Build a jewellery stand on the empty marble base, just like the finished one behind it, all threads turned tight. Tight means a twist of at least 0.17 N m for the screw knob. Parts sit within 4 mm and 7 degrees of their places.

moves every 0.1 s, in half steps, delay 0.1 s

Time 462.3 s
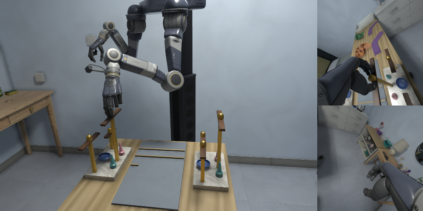C520 R395552633500600500416500446030t515524625i524570626m507569625r490540566l479539559e445567672 L445585473500600500493500600026t515474624i524433625m507433626r490460566l478461559e513567518

Lt500498500i500505500m500506500
Lt500501500i500505500m500501499
L502500501500506500500i500505500
L502500501500540500500i500506500e531506506
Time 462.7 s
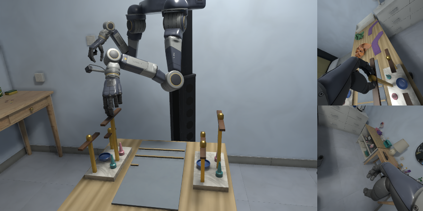C520 R395552633500600500416500446030t515524625i524570626m507569625r490540566l479539559e445567672 L445585473500600500493500600018t515472625i524439626m507438626r490460566l478461559e513567518

L502500499500578500500t500495499i499501499m499502499
L504498501500594500500t501489498i499502499m499505499r500500498l500499499
L504498501500596500500t501484496i499503498m499508498r500500497l501500497
L502498501500598500500t500485496i499506498m500508497r500500497l501499497e543496497
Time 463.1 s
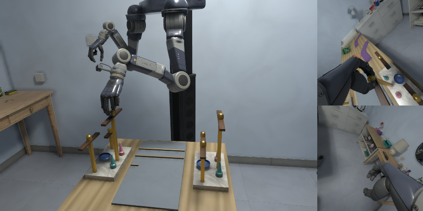C520 R395552633500600500416500446030t515524625i524570626m507569625r490540566l479539559e445567672 L446585473501600500549499587015t516470624i524442625m506438625r490460565l478461559e524569523

L500498500501598502500i499507498m500509497r500500497
L502498499501596502500t499486496i499506498m500510496r500500497l501500498
L502498499501596502500r500500497l500500498
L502498499501598502500t498486495m500509496r500500497l500500498
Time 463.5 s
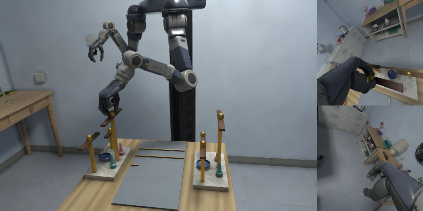C520 R395552633500600500416500446030t515524625i524570626m507569625r490540566l479539559e445567672 L445585473501600500592499539013t516469625i524443625m506439625r490460562l479460556e530566518

L502498501500598500500
L502498501500596500500i499504498r500499497l500499498
L502498499500596500500e468438428
L501498502500598500500
